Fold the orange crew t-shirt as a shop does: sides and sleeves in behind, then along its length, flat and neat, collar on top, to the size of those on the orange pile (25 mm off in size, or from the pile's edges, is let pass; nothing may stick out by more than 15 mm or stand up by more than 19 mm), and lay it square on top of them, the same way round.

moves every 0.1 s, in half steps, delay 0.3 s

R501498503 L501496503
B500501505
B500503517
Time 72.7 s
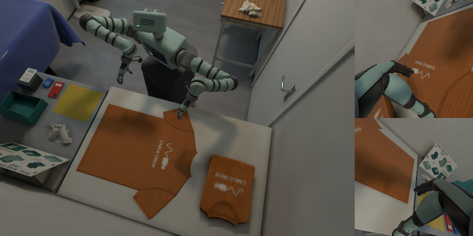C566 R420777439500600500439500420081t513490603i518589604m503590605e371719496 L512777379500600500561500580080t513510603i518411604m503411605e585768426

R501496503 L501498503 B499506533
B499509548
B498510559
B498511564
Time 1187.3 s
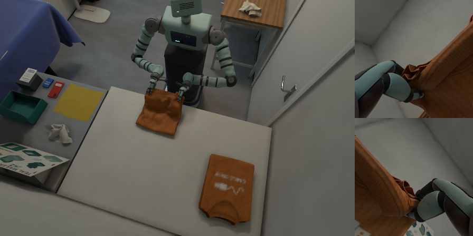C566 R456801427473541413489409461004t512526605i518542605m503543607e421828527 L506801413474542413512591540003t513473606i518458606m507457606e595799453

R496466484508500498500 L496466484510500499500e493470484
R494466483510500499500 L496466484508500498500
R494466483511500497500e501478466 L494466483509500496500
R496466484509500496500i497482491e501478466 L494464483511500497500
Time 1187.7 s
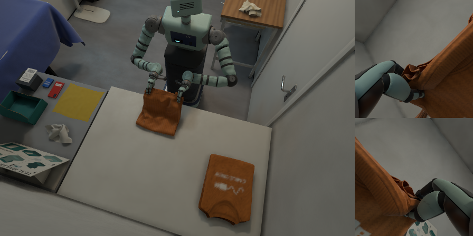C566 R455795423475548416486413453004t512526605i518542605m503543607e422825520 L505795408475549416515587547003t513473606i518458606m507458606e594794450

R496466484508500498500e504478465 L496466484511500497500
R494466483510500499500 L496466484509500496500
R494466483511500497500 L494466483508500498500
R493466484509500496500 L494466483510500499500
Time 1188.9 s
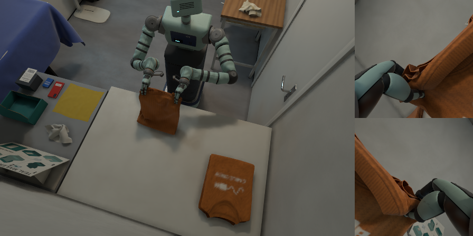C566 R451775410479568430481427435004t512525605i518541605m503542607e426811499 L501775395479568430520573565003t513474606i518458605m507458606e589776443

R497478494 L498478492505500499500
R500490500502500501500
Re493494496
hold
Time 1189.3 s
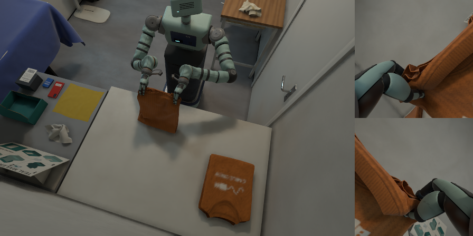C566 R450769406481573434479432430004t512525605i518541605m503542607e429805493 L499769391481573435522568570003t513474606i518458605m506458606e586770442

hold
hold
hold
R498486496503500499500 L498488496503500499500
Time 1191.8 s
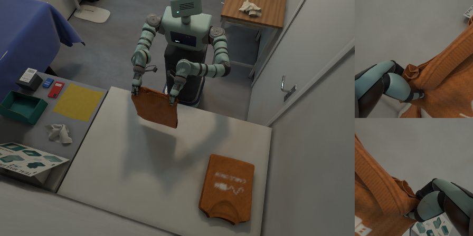C566 R446748392486588454474452416004t512525605i518541605m503542607e437775477 L495748377486588454525548584003t513474606i518458605m506458606e571751441

R501474503504500500500 L500474500504500498500e481478505
R501472503504500498500 L500474500505500499500e476484505
R500474500504500498500 L499474502e479484504
R500476500503500499500 L499474502503500499500
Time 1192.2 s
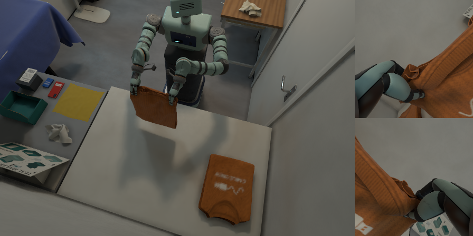C566 R445743390487590458474456414004t512525605i518541605m503542607e439768475 L494743375487590458526544586003t513474606i518458605m506458606e567747442

R500472500503500499500 L500472500504500498500
R499474502504500498500 L500476500505500499500
R500484504503500499500 L501484503
R500492504
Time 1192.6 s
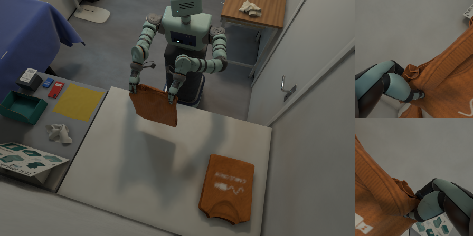C566 R445738389488591461473459413004t512525605i518541605m503542607e441761475 L494738375488591461526541587003t513474606i518458605m506458606e564743443

hold
hold
hold
hold
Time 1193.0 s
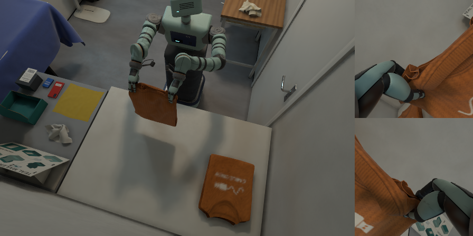C566 R445735389489592463473461412004t512525605i518541605m503542607e442757475 L494735374489592463526539588003t513474606i518458605m506458606e561740444

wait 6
L500494504
L496492507498502499500e487508499
L492490509e478520499
L492490507497502501500e463538497
Ri497482491 L499494502e458544497
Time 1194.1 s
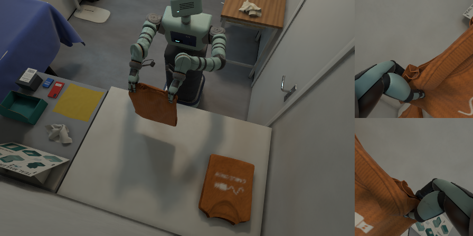C566 R445735389489592463473461412004t512525605i518541605m503542607e442757475 L494734374489592463527539588003t513474606i518458605m506458606e561740444

L507504500503498499500e465538501
L510508499503496499500e474528501
Rt504531488 L506504501e488514500
Le496502500
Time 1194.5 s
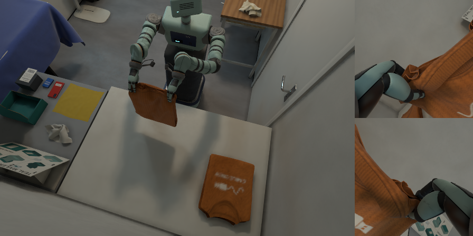C566 R445735389489592463473461412004t512525605i518540605m503542607e442757475 L493733375488592462528540587003t513474606i518458605m506458606e555747443

hold
hold
hold
L502496504
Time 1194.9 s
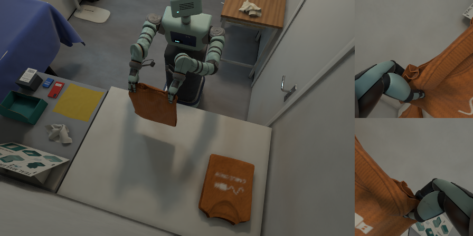C566 R445735389489592463473461412004t512524606i518540605m503541607e442757475 L494735374489592463527539588003t513474606i518458605m506458606e553751443

hold
hold
L499492506e486502504
L495484509497502501500e474508506
L493480508495502501500e463516509
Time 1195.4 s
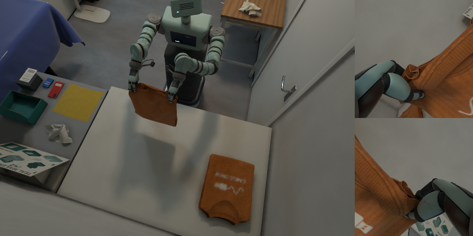C566 R445735389489592463473461412004t512524606i518540605m503541607e442757475 L494735374489592463526539588003t513474606i518458605m506458606e553751443

L497486505e451522513
L502500504500500500500e448524514
L506512501504498498500e457522515
L507514500504496498500e471514511
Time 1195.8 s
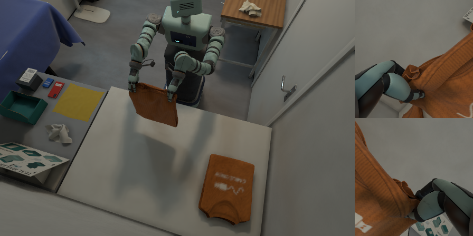C566 R445735389489592463473461412004t512524606i518540605m503541607e442757475 L493732374487591461527541587003t513474606i518458605m506458606e548753444

L503506502e488504505
Le496498502
hold
hold
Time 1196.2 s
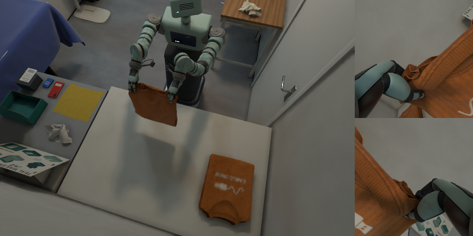C566 R445735389489592463473461412004t512524606i518540605m503541607e442757475 L494735374488592463527539588003t513474606i518458605m506458606e539758447

L502498504
hold
hold
hold
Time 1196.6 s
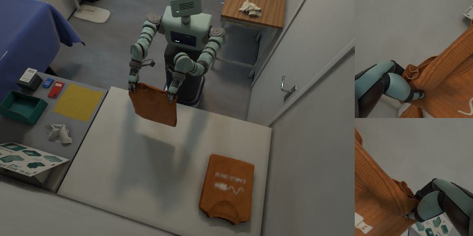C566 R445735389489592463473461412004t512524606i518540605m503541607e442757475 L494735374489592463526539588003t513474606i518458605m506458606e538758448

R508496507 L508496507502502501500
R514498508 L516496509
R520498509500502500500 L521498507501502498500
R525496512 L526498508501502498500
R531496518502504501500 L531496511502504501500
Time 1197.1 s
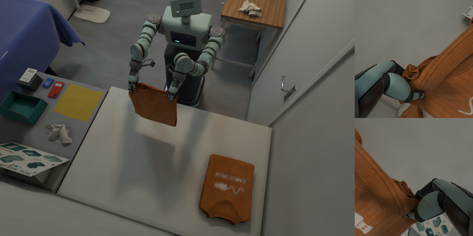C566 R445735389489592463473461412004t512524606i518540605m503541607e442757475 L495735374489592463527539588003t513474606i518458605m506458606e539758447

R537496519503504499500 L534496513502504501500
R544496520503504499500 L539496513501504498500
R545496521503504499500e523500497 L541496512501504498500
R545496521501504498500e520500498 L543496513503504499500
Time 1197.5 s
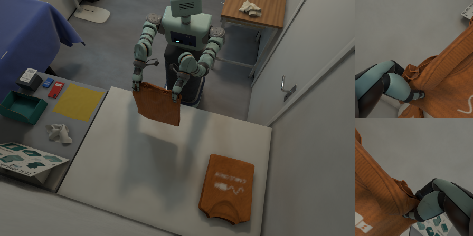C566 R449735391488592463472461412004t512524606i518540605m503541607e445758474 L499735375488593464528538588003t513474606i518458605m506458606e540761446

R543496522501506498500e520498498 L540496514503504499500
R543496522503506499500e514492499 L540496514503506499500
R545498521503504499500e512490500 L540498514504506498500
R544496520503504499500e512488500 L540496514
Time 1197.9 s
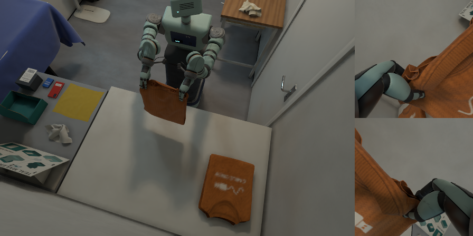C566 R460735395488593465468463413004t512524606i518540605m503541607e451759473 L509735378487593465532537587003t514474606i518458605m506458606e543765445

R541496521503504499500e512488500 L539494513503504499500
R536496521503504499500e511490502 L535496511503504499500
R535494520501504498500e508486502 L532494512501504498500
R529496517e506488501 L526496510
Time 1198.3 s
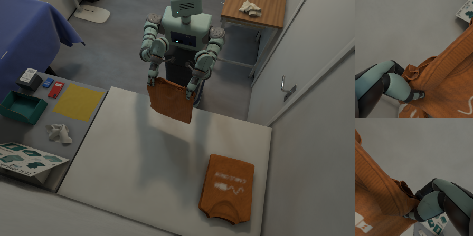C566 R470735399487593467465464414004t512524606i518540605m503541607e454758473 L518735380486593467535536587003t514474606i518458605m506458606e545767445

R523498513500502500500e504490500 L520498509501502498500
R515498511e501490498 L514498508
R509496508e500492500 L509496505
R503496506501500498500e500494500
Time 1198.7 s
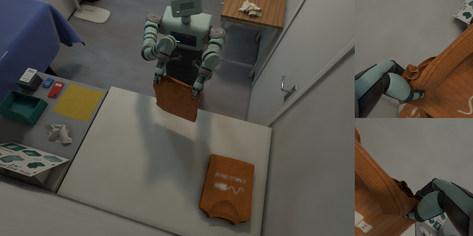C566 R477735402486594468462465414004t512524606i518540605m503541607e457755473 L524735381486594468538535586003t514474606i518458605m506458606e547767444

Re497496501 L501494505
hold
R500496504
hold
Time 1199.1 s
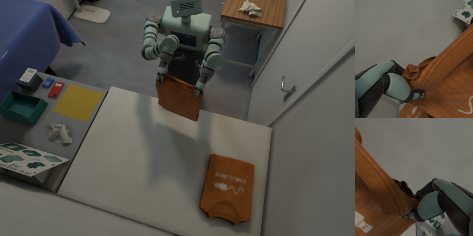C566 R480735403486594468461465414004t512524606i518540605m503541607e457754473 L527735382486594469538534586003t514474606i518458605m506458606e547767444

hold
L497496505
R499496506
L499496506
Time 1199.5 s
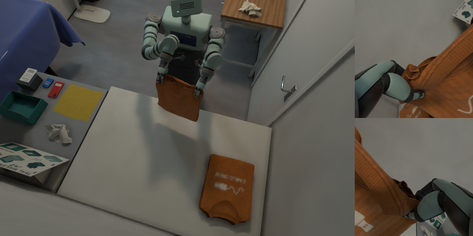C566 R480735403486594469461466414004t512524606i518540605m503541607e457754473 L528735382486594469538534586003t514474606i518458605m506458606e547767444

hold
L500496504502502501500
hold
L498496503500500500500
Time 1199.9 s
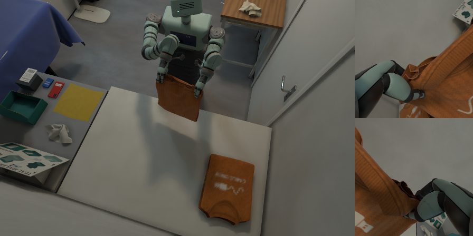C566 R480735403486594469461466414004t512524606i518540605m503541607e457754473 L527735382486594469538534586003t514474606i518458605m506458606e547767444

hold
R497496505 L500496504
hold
hold
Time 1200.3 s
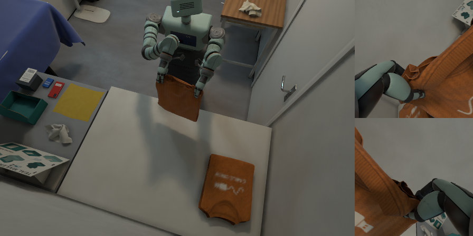C566 R480735403486594469461466414004t512524606i518540605m503541607e457754473 L527735382486594469539534586003t514474606i518458605m506458606e547767444

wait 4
B501501500
B506506501
B512512503
B518519504
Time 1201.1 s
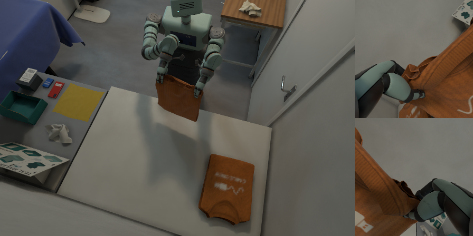C566 R480735403486594469461466414004t512524606i518540605m503541607e457754473 L527735382486594469539534586003t514474606i518458605m506458606e547767444

R507502495 B524525505
B530530506
B535535508
B539540509
